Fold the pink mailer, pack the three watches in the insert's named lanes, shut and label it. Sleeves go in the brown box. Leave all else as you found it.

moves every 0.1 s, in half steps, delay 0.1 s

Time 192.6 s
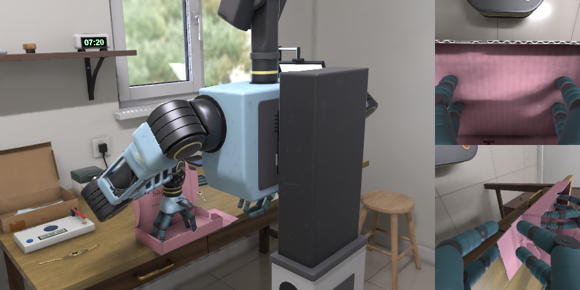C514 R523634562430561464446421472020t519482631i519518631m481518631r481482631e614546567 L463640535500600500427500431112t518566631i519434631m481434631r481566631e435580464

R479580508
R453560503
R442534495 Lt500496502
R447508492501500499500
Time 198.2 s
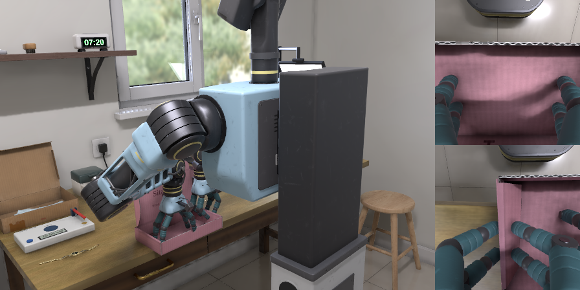C514 R487635561506600506427508432010t519485629i519511628m481511628r481486629e557567578 L463639535500600500427500431112t519566631i519434631m481434631r481566631e435579464

R507518507488500513500t500505498i500495498m500495498r500511496e534498507
R509518508484500515500t500506498i500494498m500494498r500512495 Lt500495501
Ri500493498m500493498r500513495
R506514505t500506498i500490496m500489496r500513494
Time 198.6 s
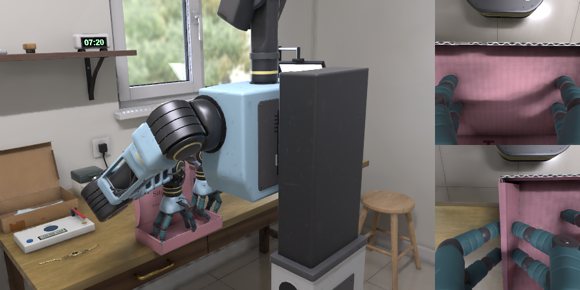C514 R488635561501600502427502431008t519488628i519511628m481512628r481488628e559567578 L463639535500600500427500431112t519566631i519434631m481434631r481566631e435580464

Rt500506498i500488495m500487495r500514494 Lm500505502
Rt500507497i500487494m500486494r500515493 Lr500494502
R503512503500500500500i500486494m500485494r500516493
Rt500508496i500485493m500484493r500517492 Lt500497501r500495502
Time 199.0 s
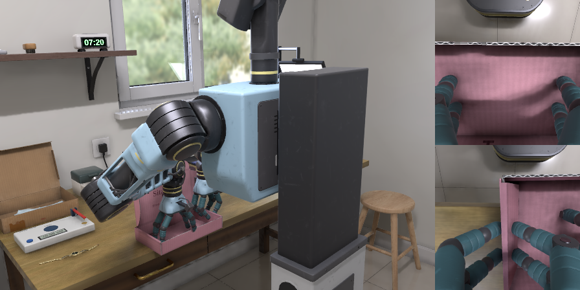C514 R488635561500600500427500431007t519488628i519511627m481511627r481489628e561566579 L463640535500600500427500431112t519565631i519433631m481433631r481565631e435580464

Rt500509496i500484493m500483492r500518491 Lt500497502i500506503
Ri500483492m500482492r500519491
Rr500519490 Lt500497502m500505503
Li500507502
hold
R499500501500500500500 Lm500505502
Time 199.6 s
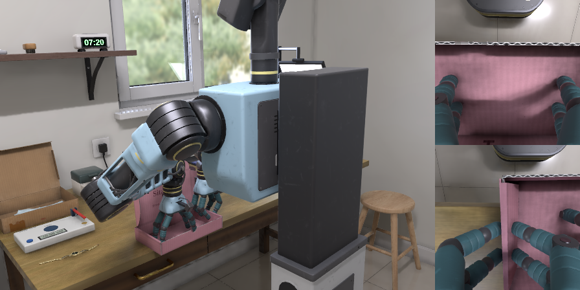C514 R488635561499600500427500431006t519489628i519511627m481511627r481489628e561566579 L463639535500600500427500431112t519566631i519434631m481434632r481566631e435580464

hold
hold
Lm500505501
R500500500
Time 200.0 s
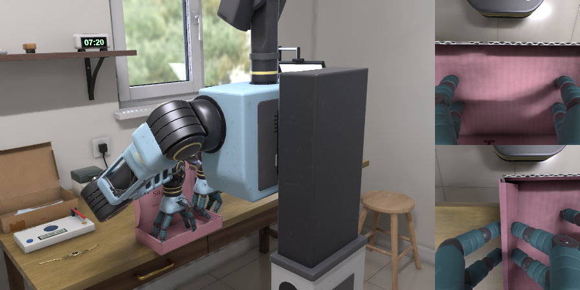C514 R488635561499600500427500432006t519488628i519510627m481511628r481489628e561567579 L463639535500600500427500431112t519566631i519434631m481434632r481566631e435580464

Lt500496501i500505502
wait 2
Rt500507497i500488495m500487494r500514493
Rt500502499i500497498m500496498r500504498
Rt500499500i500501500m500501500r500499500
Rt500498500i500502500m500502500r500498500
hold
Rt500499500i500501500m500501500 Lm500504502
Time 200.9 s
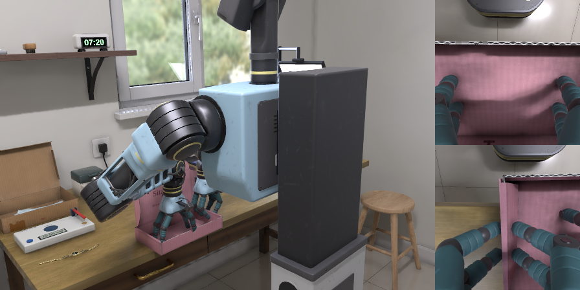C514 R488635561499600500427500431010t519487628i519512628m481513628r481487628e561566579 L463639535500600500427500431112t519566631i519434631m481434631r481566631e435580464

hold
hold
R500504500 Li500505501
R501512501
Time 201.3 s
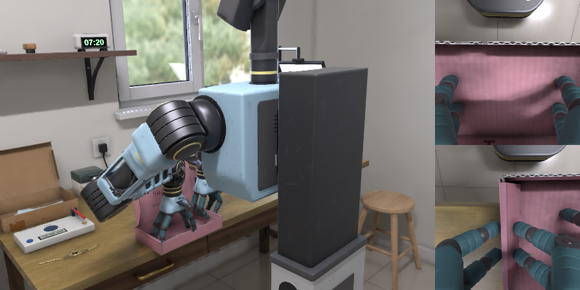C514 R488635561499600500427500431012t519486628i519514628m481514628r481486628e561566579 L463639535500600500427500431112t519566631i519434631m481434631r481566631e435580464

R504518501t500499503i500507504m500507503r500499503
R504516501
Rt500500502i500506503r500500502 Li500505502
Rt500503501r500503501 Lm500505501
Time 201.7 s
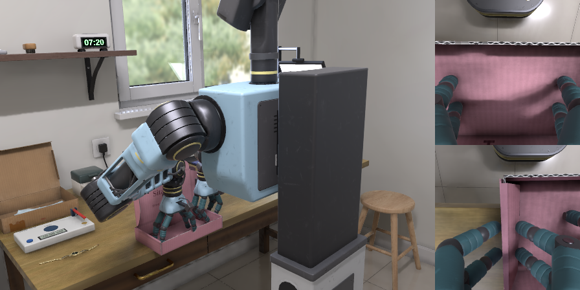C514 R488637562499600500427500431017t519485630i519518630m481518630r481485630e561567578 L463640535500600500427500431112t519566631i519434631m481434631r481566631e435580464

Rt500505500r500505500
Rt500505500r500505500
Rt500505500r500505500
Rt500503500r500505500 Li500505503
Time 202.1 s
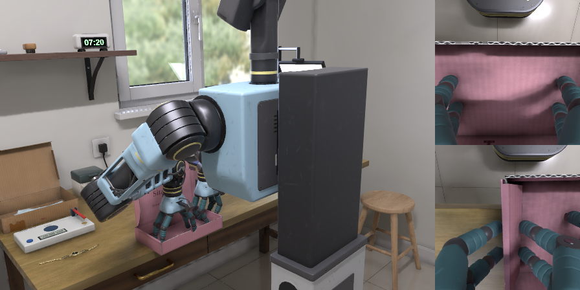C514 R488637562499600500427500431016t519489631i519521631m481521631r481489631e561567578 L463640535500600500427500431112t519566631i519434631m481434631r481566631e435580464

Rt500505497i500490497m500491497r500508496 Lt500496502m500504502
Rt500514493i500476490m500477491r500521488
Rt500521487i500465481m500465482r500531478
Rt500522487i500465480m500466481r500533477
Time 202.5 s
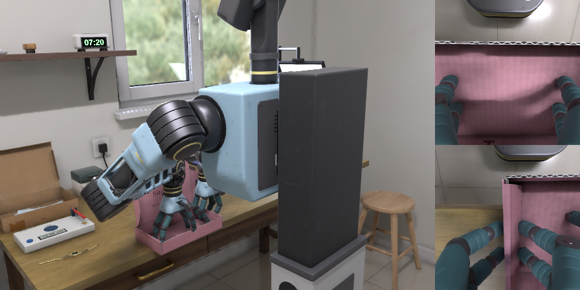C514 R489638562499600500427500432011t519491630i519518630m481519630r481492631e562567578 L463639535500600500427500431112t519566631i519434631m481434631r481566631e435580464

Ri500470483m500471483 Lr500494503
Ri500476487m500476487
hold
Ri500476486m500476486 Li500505501
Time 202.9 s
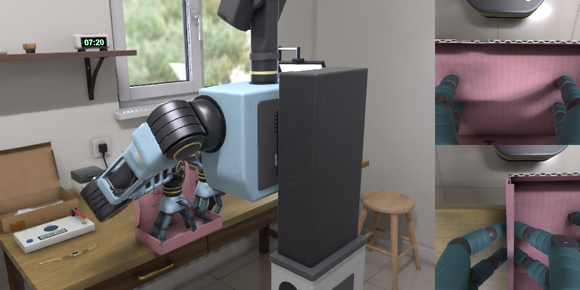C514 R489638562500600500427500432000t519495629i519511628m481511628r481495629e562567578 L463639535500600500427500431112t519567631i519434632m481435631r481567631e435580464

R496494496 Lr500493502
R496492496 Lm500503501
Li500504501
hold
Lt499495501m500503501
hold
Lr500493502
Lt500495502i500504502m500503502
Rt500518490i500477487m500477487r500528480
Rt500509496i500488495m500488495r500515492 Li500504502m500503502
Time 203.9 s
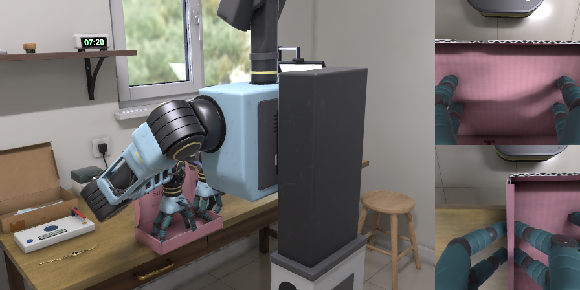C514 R489638562500600500427500432000t519495629i519511628m481511628r481495629e562567578 L463640535500600500427500431112t518566631i519434631m481434631r481566631e435580464

R496494496t500499500i500501500m500501500r500499500
Rt500498500i500502500m500502500r500498500 Lm500503501r500493503
R497498497t500496500i500504500m500504500r500496500
Rt500492500i500508501m500508501r500491500
Rt500490501i500508502m500508502r500489500
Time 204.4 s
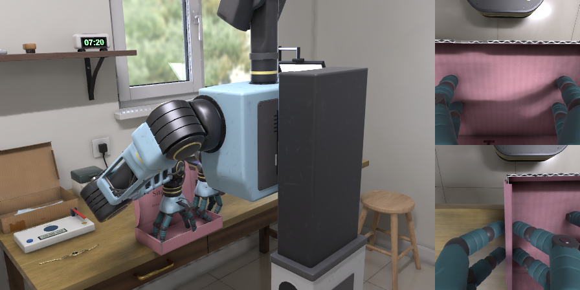C514 R489637562500600500427500431006t519490630i519513629m481513629r481491630e562567578 L463639535500600500427500431112t519566631i519434631m481434631r481566631e435580464

R499500499499500499500t500491501i500504502m500504502
Rt500495501r500495501
hold
hold
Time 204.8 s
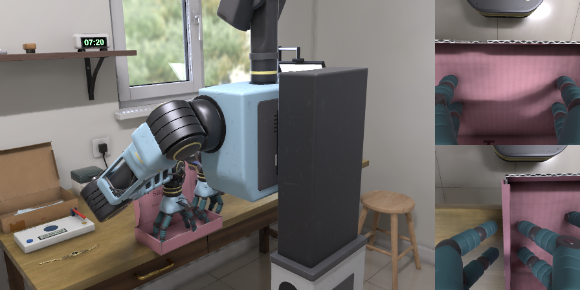C514 R488638562500600500427500431023t519481631i519519631m481520631r481481630e561567578 L463639535500600500427500431112t519566631i519434631m481434631r481566631e435580464

hold
R501478501497500503500 Lt500496502
R503458503496500504500t500504500i500496500m500496500r500505500
R503448503496500504500
R501452501t500504500i500496500m500496500r500505500
